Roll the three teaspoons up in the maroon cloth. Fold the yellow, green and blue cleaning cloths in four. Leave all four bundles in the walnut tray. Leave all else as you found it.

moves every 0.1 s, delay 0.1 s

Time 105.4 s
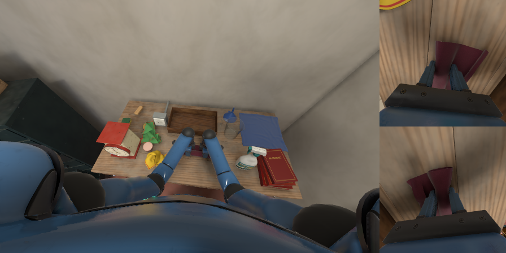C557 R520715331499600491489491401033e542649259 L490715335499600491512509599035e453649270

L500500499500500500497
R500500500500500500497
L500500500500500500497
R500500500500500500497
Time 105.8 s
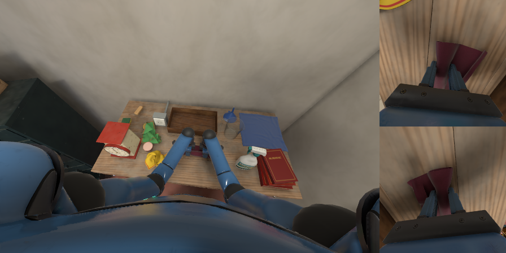C557 R520715331499600491489491401030e542649259 L490715334499600491512509599030e453649270

R500500500500500500497 L500500500500500500497
R500500500500500500497
R500500500500500500497 L500500500500500500497
R500500500500500500497
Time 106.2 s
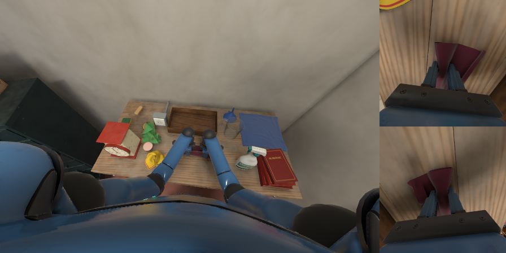C557 R520715331499600491489491401030e542649260 L491715335499600491512509599025e453649270

R500500500500500500497 L500500500500500500497
hold
R500500500500500499497 L500500500500500500497
R500500500500500499497
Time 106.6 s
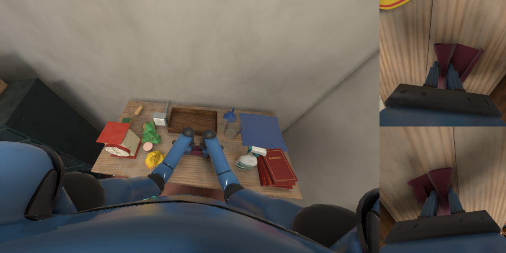C557 R520715331499600491489491401027e542649260 L491715335499600491512509599020e453649270

R500500500500500500497 L500501500500500500497
hold
R500501499500500500497 L500500499500500500497
hold
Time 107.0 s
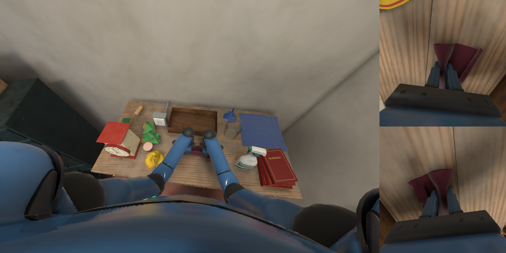C557 R520715331499600491489491401024e542649260 L491715335499600491512509599017e453649270

R500501500500500500497 L500501500500500500497
R500501500500500500497
R500500500500500500497 L500500501500500500497
hold
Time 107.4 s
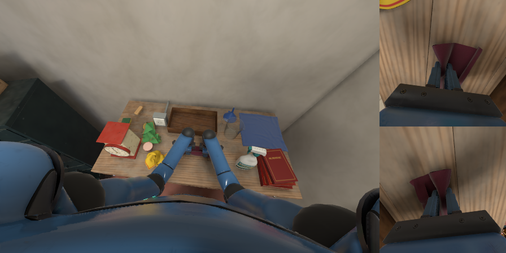C557 R520715331500600491489491401019e542649260 L491715335499600491512509599015e453649270

R500501500500500500497 L500500500501500500497
hold
R500500500500500500497 L500500500500500500497
L500500500500500500497
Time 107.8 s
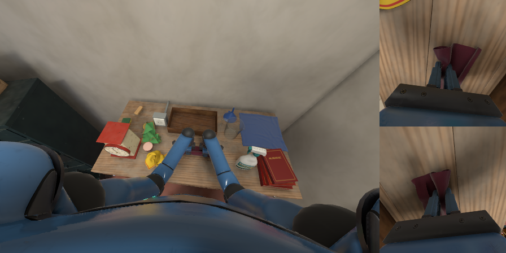C557 R520715331499600491488491401018e542649260 L491715335499600492512508599014e453649269

R500501500500500500497 L500500500500500500497
R500501500500500500497 L500500500500500500497
R500501500500500500497 L500500500500500500497
R500501500500500500497 L500500500500500500497
R500501500500500500497 L500500500500500500497
R500501500500500500497 L500500500500500500497
L500500500500500500497
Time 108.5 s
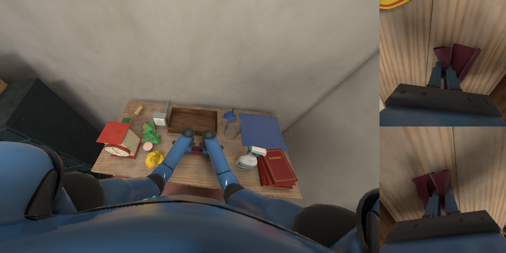C557 R520715331499600491489491401017e542649260 L491715335499600492512508599014e453649269

R500501500500500500497
R500501500500500500497
R500501500500500500497 L500500500500500500497
R500500500500500500497 L500500500500500500497
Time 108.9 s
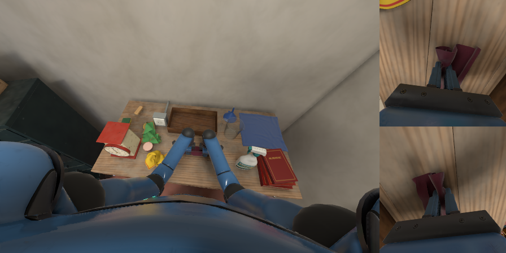C557 R520715331499600491489491401017e542649260 L491715335499600492511508599014e453649269

R500500500500500500497
hold
hold
hold
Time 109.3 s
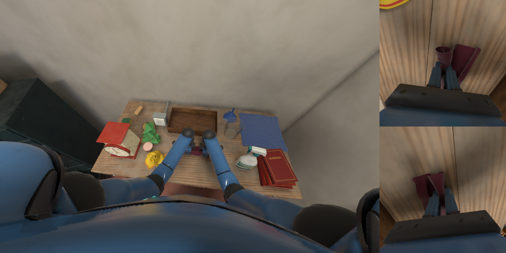C557 R520715331499600491489491401017e542649260 L491715334500600492511508599014e453649269

hold
L500499500
R501498500 L500498501
R501496500501500500500 L500495501
R500492500502500500500 L500491500501500500500
R500487500503500499500 L499487500502500500500
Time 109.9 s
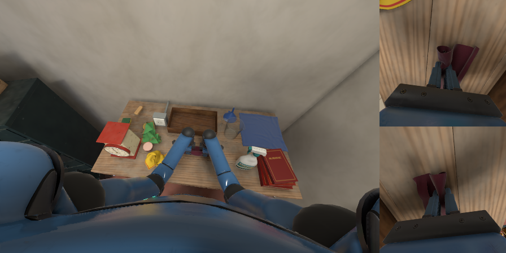C557 R520713331499600492489492401017e542649258 L491713335500600493511507599014e453649269

R500485501504500499500 L499486500503500500500
R500486501504500499497 L499486501504500500500
R499486501506500499500 L499486501506500500500
R499486502507500499500 L499486502508500500500
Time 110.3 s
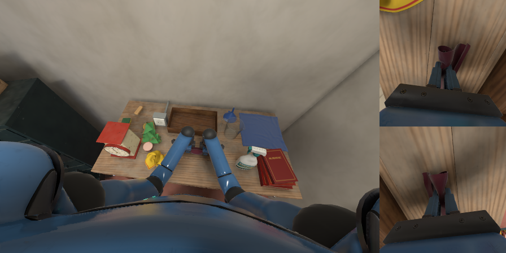C557 R520708332500600498489498401016e542650256 L490708335500600498511502599014e452650267

R499486502508500499497 L499486501508500499500
R499486501509500499497 L499486501508500499500
R499485501509500499497 L499486502508500499500
R499485502508500499497 L498486502509500499500
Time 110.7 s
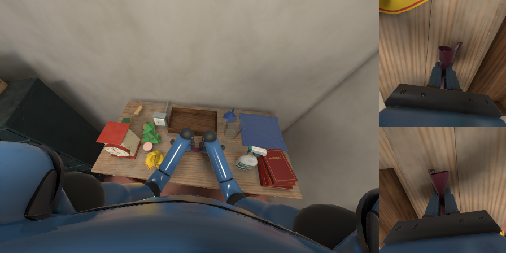C557 R520701332502599511489511401016e543651251 L490701336501599511511489599014e450651261

R498486502508500499497 L498486502509500499500
R499487502508500499497 L499487502508500499500
R500490502506500499497 L499490502506500500500
R500493501504500500497 L500493501503501500500
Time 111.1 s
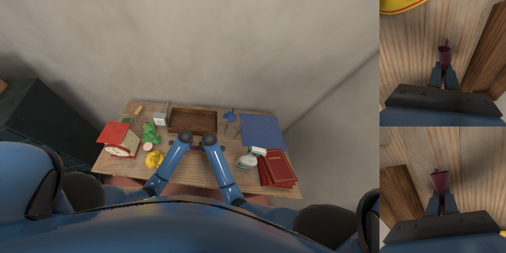C557 R519695333503597523489523403016e544652246 L489695337503597523511476597014e447652256

L500497500501501500500
hold
hold
hold
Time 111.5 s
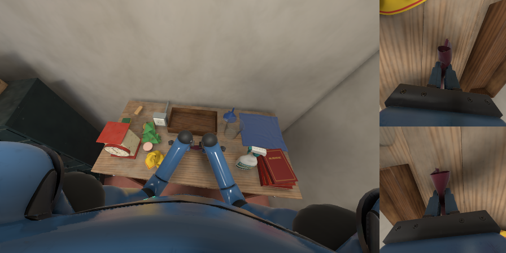C557 R519694333503597525489525404016e545652245 L489694337503597525512475596014e446652255

hold
hold
hold
hold
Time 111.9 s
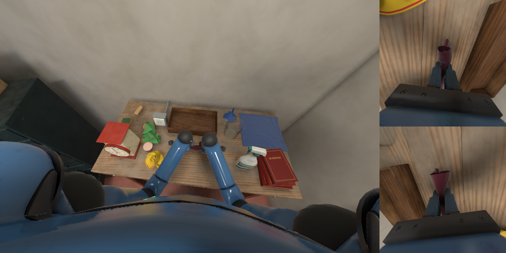C557 R519694333503597525489525404016e545652245 L489694337503597525512475596014e447652256

hold
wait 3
R499495502502500499500 L499495501502500500500
R498488504503500499500 L498489504504500500500
R497479508506500499500 L496479508506500499500
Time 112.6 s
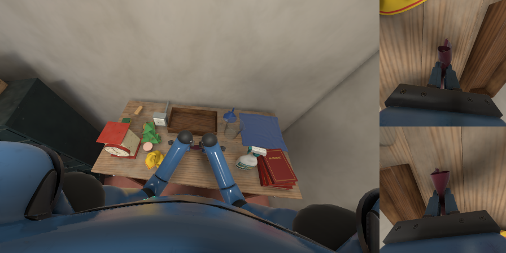C557 R519693334504596526489527404016e545652245 L489693337503596526511474596014e446652255

R496471511509500499500 L495471511508500499500
R495468513509500499497 L495468512509500499500
R495468514509500499500 L495468514510500499500
R495470516509500499497 L495470516509500499500
